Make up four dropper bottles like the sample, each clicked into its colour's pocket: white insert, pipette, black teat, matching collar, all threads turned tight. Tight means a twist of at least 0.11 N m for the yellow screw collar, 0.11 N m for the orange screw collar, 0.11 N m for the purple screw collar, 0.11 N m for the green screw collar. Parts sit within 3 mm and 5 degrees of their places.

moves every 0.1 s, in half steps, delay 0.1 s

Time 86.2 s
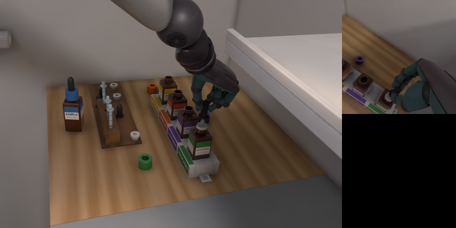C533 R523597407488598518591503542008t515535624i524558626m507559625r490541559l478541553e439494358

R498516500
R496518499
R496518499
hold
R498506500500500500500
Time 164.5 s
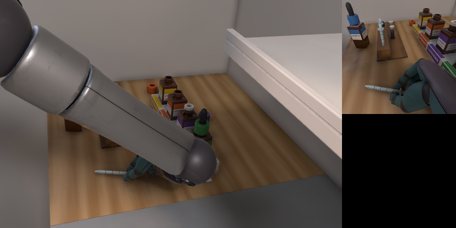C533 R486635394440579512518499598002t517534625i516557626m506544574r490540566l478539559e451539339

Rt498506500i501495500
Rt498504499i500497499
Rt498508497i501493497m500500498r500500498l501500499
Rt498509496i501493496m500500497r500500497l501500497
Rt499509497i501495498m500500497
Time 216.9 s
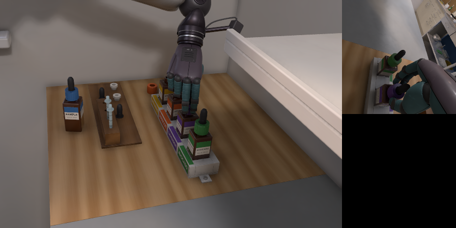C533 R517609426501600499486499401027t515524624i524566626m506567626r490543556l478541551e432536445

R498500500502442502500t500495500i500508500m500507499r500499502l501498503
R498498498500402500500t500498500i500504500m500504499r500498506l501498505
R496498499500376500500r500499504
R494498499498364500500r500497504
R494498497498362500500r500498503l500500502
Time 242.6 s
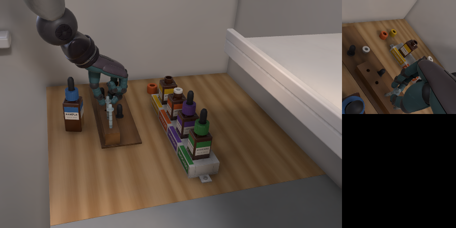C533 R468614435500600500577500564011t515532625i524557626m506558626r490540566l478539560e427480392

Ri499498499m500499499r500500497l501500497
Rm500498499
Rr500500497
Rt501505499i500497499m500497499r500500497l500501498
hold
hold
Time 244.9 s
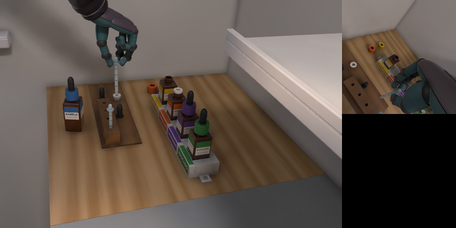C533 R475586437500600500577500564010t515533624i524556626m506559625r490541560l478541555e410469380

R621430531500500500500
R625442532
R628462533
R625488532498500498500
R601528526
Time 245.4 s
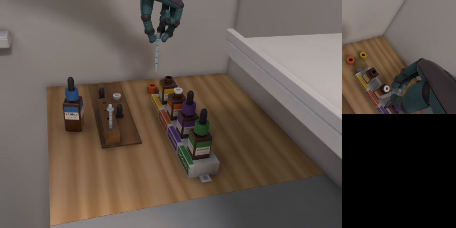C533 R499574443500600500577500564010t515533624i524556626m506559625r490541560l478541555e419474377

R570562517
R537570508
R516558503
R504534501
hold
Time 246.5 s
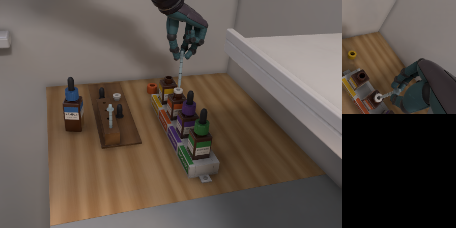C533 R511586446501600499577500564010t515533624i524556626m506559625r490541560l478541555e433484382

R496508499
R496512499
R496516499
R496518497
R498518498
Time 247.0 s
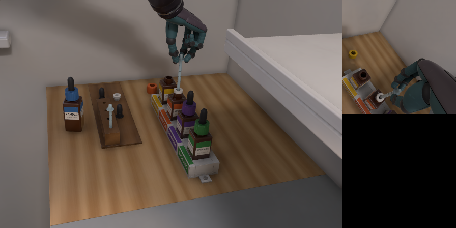C533 R511588446500600500577500564010t515533624i524556626m506559625r490541560l478541555e434485382

R498512498
R498506500
hold
hold
hold
R498504500
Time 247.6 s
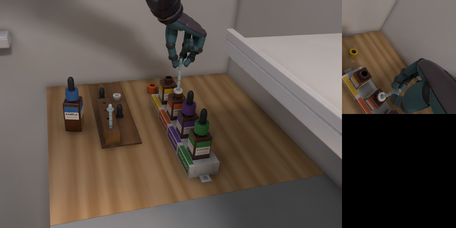C533 R511591446501600500577500564010t515533624i524556626m506559625r490541560l478541555e435486382

R498512500
R498526500
R498538500t502506498i499497499
R498550500
R498556500
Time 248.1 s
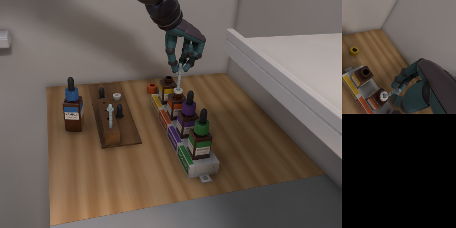C533 R511595446500600500577500564010t516533624i524556626m506559625r490541560l478541555e437488383

R498558498
R498554498
R498544498t500505499
R498530500
hold
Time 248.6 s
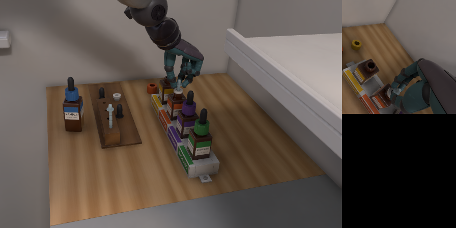C533 R511606446500600500577500564010t516533624i524557626m506559625r490541560l478541555e441493386

hold
hold
Rt500504499i499498499m500499500
Rt500501500i500499500
Rt500499500i500501500m500501500
R496498497t500497500i500503500m500504500
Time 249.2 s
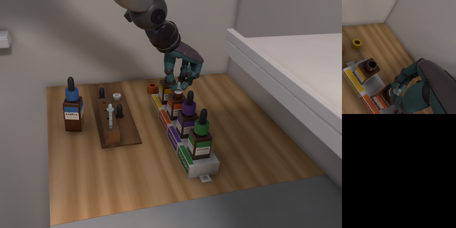C533 R511607447501600500577499564010t516532624i524557626m506558625r490541560l478541555e442494386

R496486497t500495500i500505500m500506500
R496470499t500493500i500511500m500510501r500500502l500500502
R492440501500494500500t499497500i500508500m500507501r500498503
R482420501500486502500t499501500i500504500m500502501r500498503
R465422505501474506500m500499500r500499503l500500502
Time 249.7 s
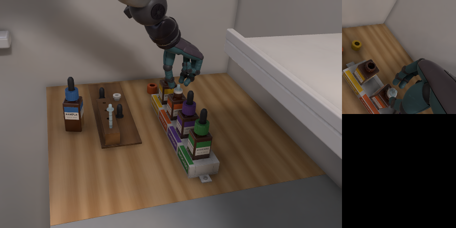C533 R511603446501600500576500564026t516525624i524566626m506567625r490541562l478541556e441492385

R451438504500464510500
R440466507502458514500
R436488508502454514500r500501502l501499501
R434508508504452515500
R434518508504450513500e535560433
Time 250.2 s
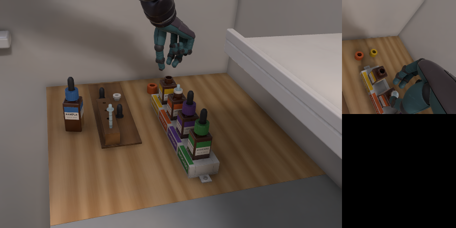C533 R502593448494600499560504580023t515528624i524566626m506566625r490540565l478540558e440491371

R434526508506452513500l500499501
R436530508506452515500
R436536508508452515500
R436544510508452515500
R434560508510452514500
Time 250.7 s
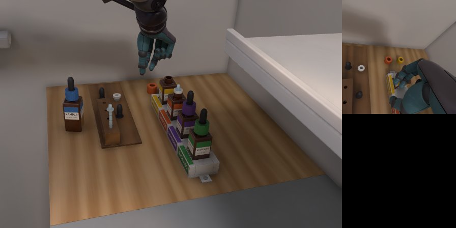C533 R489598450485599499529505595023t515528624i524566626m506566625r490540566l478539560e446504360

R436576508510454514500
R444594505508462511500
R457602505507472509500
R471590504503482507500
R484566501
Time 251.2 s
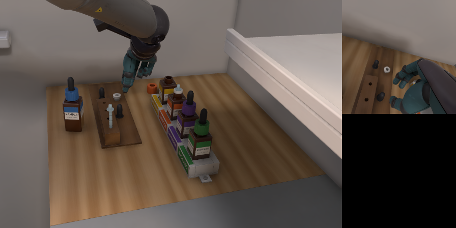C533 R477614451476597499500501600023t515528624i524566626m506566625r490540566l478539560e454522357

R492536499
R496516499
hold
R498500500
hold
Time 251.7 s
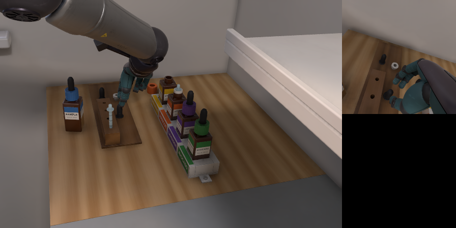C533 R475622452475597499496500600023t515528624i524566626m506566625r490540566l478539560e457528358

hold
R494504499
R490510498
R486524498
R484532497t500505500i500494500m500495500
R486534498
R492528499t500505500i500494500m500495500
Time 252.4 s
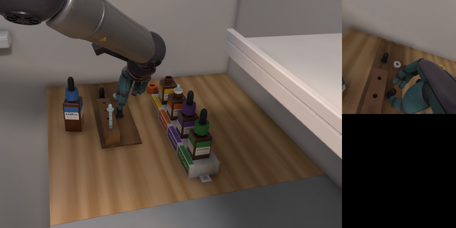C533 R474625451475597499496500600022t515529624i524565626m506565625r490540566l478539560e457530358

Rt500505500i500494500m500495500
Rt500504500i500494500m500495500
Rt500505500i500493500m500495500
Rt500503499i499498499m500499499
Rt500507497i499497498m500498498r500500497l501500498
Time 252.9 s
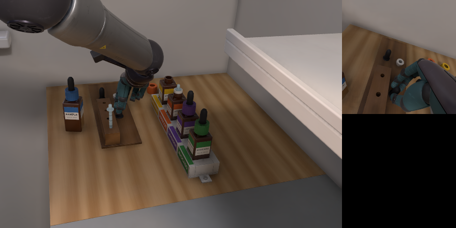C533 R473629451475597499496500600009t515534625i525557626m506558626r490540566l478539560e458532358

hold
Rr500500497l501500497
Rt501505499i499497499r500500497l501500497
hold
Rr500500497l500501498
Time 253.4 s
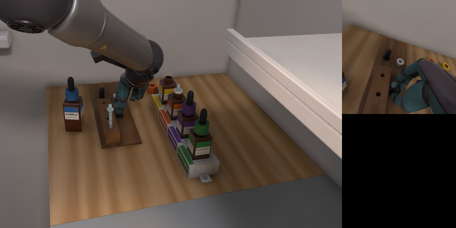C533 R473629451475597499496500600008t515535624i524557626m506559625r490540563l479539557e458532358

hold
hold
R498486500r500501499l500501499
R498470500
R502438498500502498500
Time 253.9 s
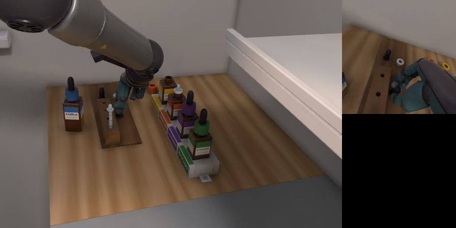C533 R473628451475597499496500600008t515535624i524557626m506559625r490541560l478541554e458532358

R511408498500504498500
R527384494500510498500e477438482
R546374493500514500500e473436481
R567376488500520500500
R583382487500524500500
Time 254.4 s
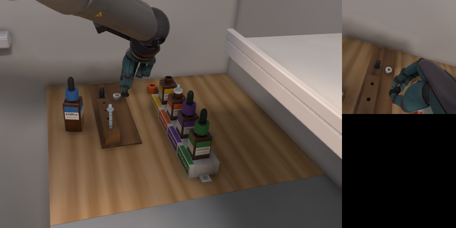C533 R478609451476597500501500600008t515535624i524557626m506559625r490541560l478541554e454521355

R598390485500530500500
R606398482500532500500
R612408481500534500500
R612426481500534500500
R598476485500530498500
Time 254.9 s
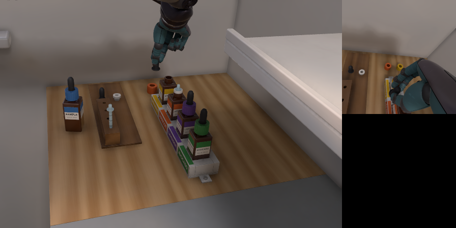C533 R499589447476597505522500598008t515535624i524557626m506559625r490541560l478541554e450512356

R575528488500524498500
R544556491
R521554495
R504534499
R498516500
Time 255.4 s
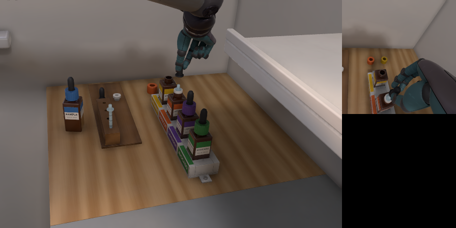C533 R511593446477597508534500594008t515535624i524557626m506559625r490541560l478541554e453516359

hold
hold
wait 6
R496504501498500500500
R495512503496500499500
R495518503
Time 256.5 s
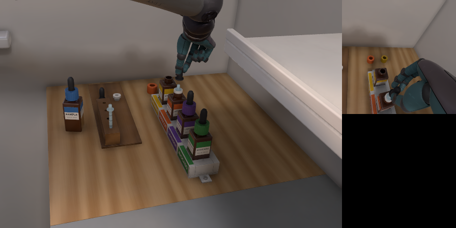C533 R511595446478597508534500594008t515535624i524557626m506559625r490541560l478541554e453517359

R496522501
R498520500
R498520500
R498518500
R496518499
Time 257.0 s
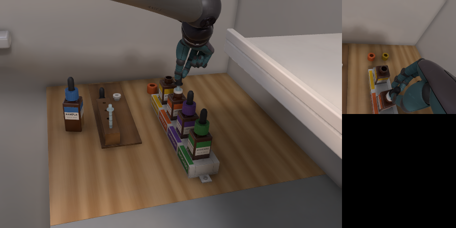C533 R511599446478597506534502594008t515535624i524557626m506559625r490541560l478541554e454519360

R496512499
hold
hold
Rt502506498m500498500r500501499
hold
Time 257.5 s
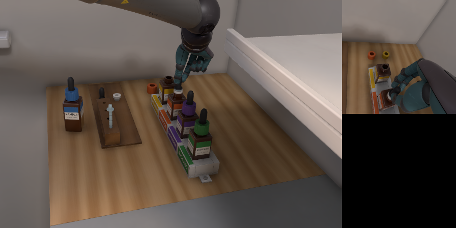C533 R511602446478597507534502594008t515535624i524557626m506559625r490541560l478541554e455520361

hold
hold
Rt500504499i499497499m500499499
R498496500t500501500i500499500m500499500
Rt500499500i500501500m500501500
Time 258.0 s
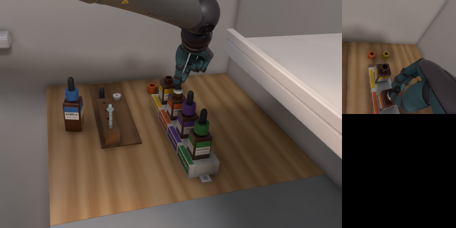C533 R511602446478597506534502594008t516535624i524558626m506559626r490542559l478541554e455520361

Rt500497500i500504500m500504500
Rt500495500i500507500m500506500
R496496499t500492500i500510500m500508500r500500502l500499502
R496486499t500495500i500506500m500505500l500499504
R496470499t500496500i499504500m500504500
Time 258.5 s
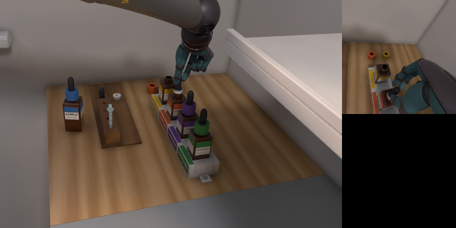C533 R511602446478597506534502594020t515530624i524564626m506565626r490542559l478541554e455520361

R495442505t500491500i499508500m500508500r500500502l501499504e490472500
R491422517498502498500e483458505
R478426547497504493500r500500502
R463450579496506489500r500500502
R451492604494508485500
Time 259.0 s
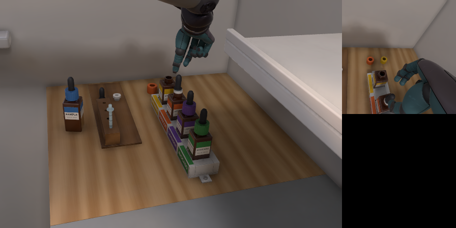C533 R510591448479598506535502594040t515519624i523575626m506574626r490542563l479539559e453514361

R448526613495510483500r500500502
R447552615495510483500r500499501
R447562615495508483500r500499501
R448568613497508483500r500499501
R451576608497508483500
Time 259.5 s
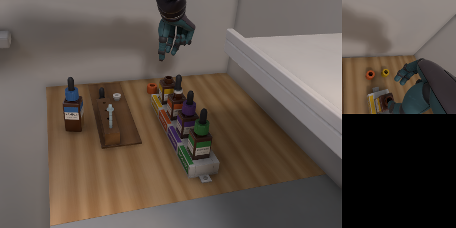C533 R502596470489599503541502591042t515518624i523575626m506575626r490541565l479539559e451507378

R454588596496508485500
R463600581498508488500
R472608560497506491500
R482606540499504494500
R489586520
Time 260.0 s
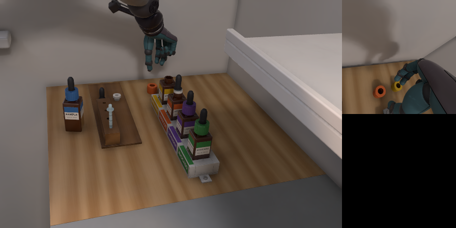C533 R494614489498600500546501589042t515518624i523575626m506575626r490540566l479539559e449509402

R493562507
R496534501500500498500
hold
R498504500
hold
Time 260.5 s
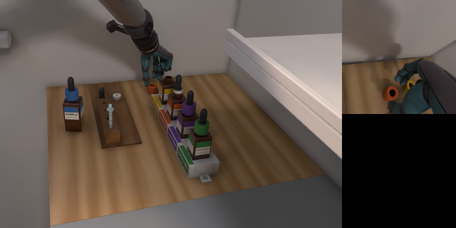C533 R493626492500600500547500589042t515518624i523575626m506575626r490540566l479539559e450516409

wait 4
R500498498
hold
hold
hold
R498504498
R498512498
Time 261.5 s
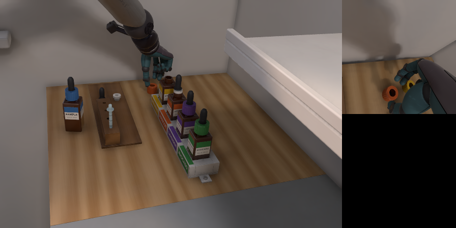C533 R493627492500600500546500589042t515518624i523575626m506575626r490540566l479539559e450516409

R498522498
R498530498t500505500i500494499m500494499
R498530498
R498524498i500494500m500495500
Rt500504500i500496500m500496500
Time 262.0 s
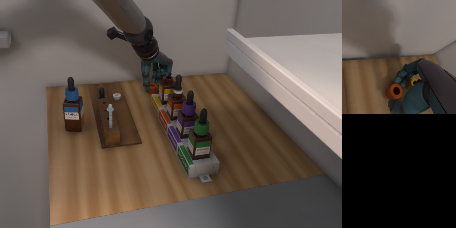C533 R493632492500600500546500589033t515522624i523570625m506570625r490540566l479539559e451519410

Rt500504500i500496500m500496500
R500500498i500495500m500495500
Rt500499500i500495500m500498500
Rt500503500i500499500
Rt500509498i500499499m500498499r500500498l500500498
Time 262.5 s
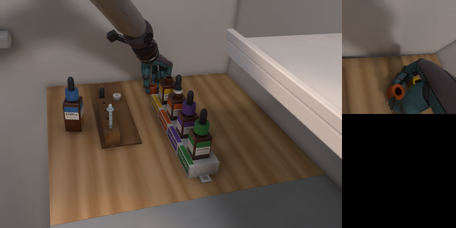C533 R493633491500600500546500589027t515523625i524565626m506566625r490540566l479539559e452520410

Rr500500497
Rt500509498i500497499m500496499l501500497
Ri499495499r500500497
Rr500500497l501501497
Ri499496499
Rr500500497l500500498
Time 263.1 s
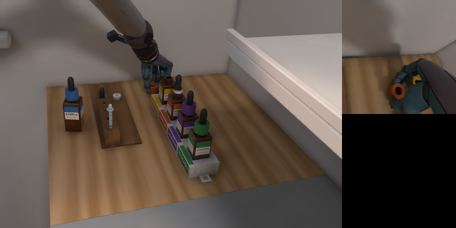C533 R493633491500600500546500589025t515526624i524566625m506566626r491540561l479539556e452520410

R498492500r499501498l500500498
R498478500
R499452496
R502418490500496498500t501507499m500495498r500501499l500501499
R508392475500492498500
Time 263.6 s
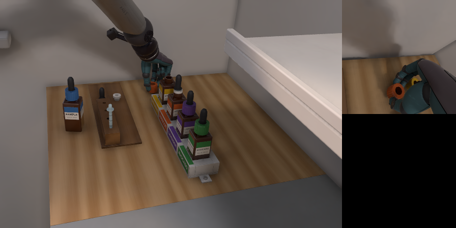C533 R493630491500600500546500589025t515526624i524566625m506566626r490541559l479540553e451518409

R515374458500486500500
R524372437500480500500
R531378418500474502500e517482365
R538388403500468502500
R541396393500464502500
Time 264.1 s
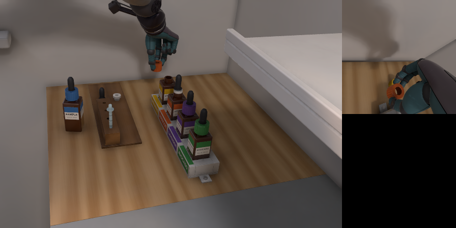C533 R497608483500600500538500593025t516525625i524566625m506566625r490542558l479541552e451508392

R544400388500464500500
R544402388500462500500
R544414386500462502500
R545434380500460502500
R541480393500464502500
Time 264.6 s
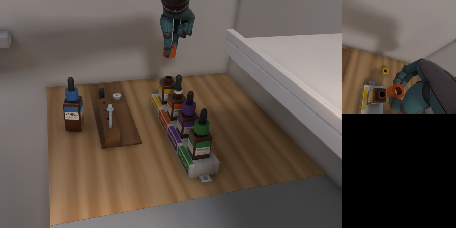C533 R505588461500600499514500599025t516525625i524566625m506566625r490542558l479541552e452510368

R529536420500474502500
R515572454500484502500
R505574481
R499552492
R498528498
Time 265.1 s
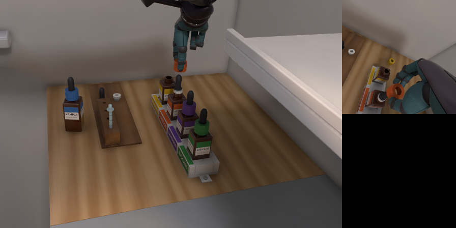C533 R511593446499600499496500600025t516525625i524566625m506566625r490542558l479541552e454519360

hold
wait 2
R496498499
R496498499
R496502499
R496508501
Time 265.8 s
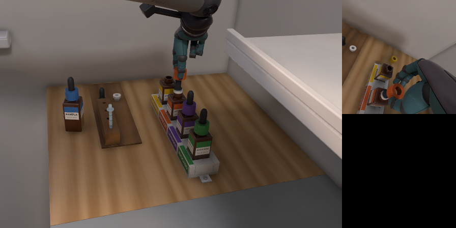C533 R511596446499600499496501600025t516525625i524566625m506566625r490542558l479541552e455521360

R496512501
R496514501
R496514499
R498514500
R498520500t500508498m500497499r500501499
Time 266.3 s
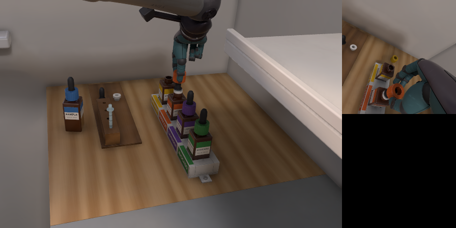C533 R511599446499600499496501600025t516525625i524566625m506566625r490542558l479541552e455522360

R498526500e507524497
R496534499e507528495
R496534499e507526497
R496530499e504520499
R498520500e504512503
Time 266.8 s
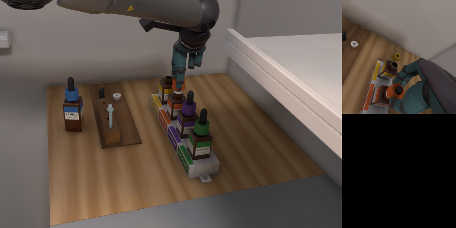C533 R511605446499600499496501600025t516526624i524566625m506566625r490543557l479541552e457526360

hold
R498504500
hold
hold
R498500500500546498500t500512497i499495499m500494498
